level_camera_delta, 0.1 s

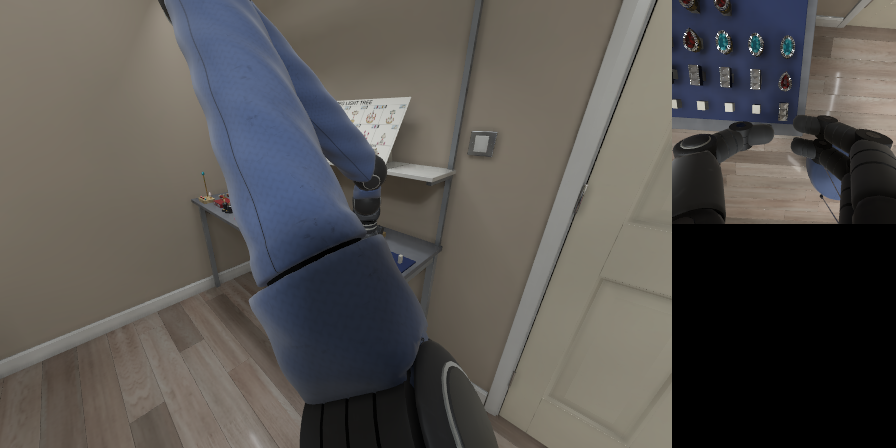R 97 475 687, 5 100 6, 72 0 -70, 20, tips 0 -23 159, 15 20 160, -15 20 160. Base. Head -72 22. Camera 1284, 0 39 92, 100 0 0

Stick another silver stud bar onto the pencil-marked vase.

R500499500500500500497t500502500i500499500m500500499 B500500500 E500500
